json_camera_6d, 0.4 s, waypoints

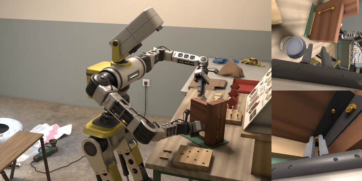R 380 199 1760, 88 6 48, 47 -35 -81, 12. L 381 4 1961, -17 85 -50, -57 -49 -66, 24. Base. Camera 1667, 0 -94 -33
{"right": {"position": [0.380, 0.199, 1.760], "rotation": [-0.118, -0.934, 0.337, 0.466, -0.352, -0.812], "gripper": 0.012}, "left": {"position": [0.381, 0.004, 1.961], "rotation": [0.803, -0.176, -0.570, -0.573, -0.492, -0.656], "gripper": 0.024}, "base": [0.000, 0.000, 0.000]}

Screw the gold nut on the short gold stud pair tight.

{"right": {"position": [0.379, 0.197, 1.759], "rotation": [-0.021, -0.984, 0.176, 0.531, -0.160, -0.832], "gripper": 0.022}, "left": {"position": [0.381, 0.004, 1.961], "rotation": [0.803, -0.176, -0.570, -0.573, -0.491, -0.656], "gripper": 0.024}, "base": [0.000, 0.000, 0.000]}
